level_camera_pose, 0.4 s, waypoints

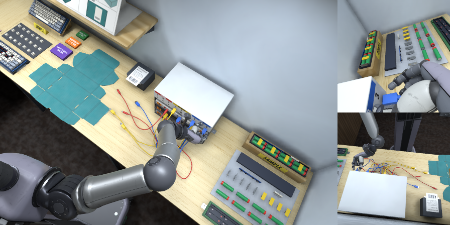R 203 922 387, 62 44 65, 56 34 -76, 20, tips 15 15 104, 13 59 105, 6 37 62, -9 34 55. Base. Camera 1130, 5 89 45, 100 -5 0
R551731347562544565556534424020t500500500i500500500m500500500r500500500 B500500500

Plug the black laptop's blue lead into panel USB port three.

R546728342553549569563531429014t498503500i500494500
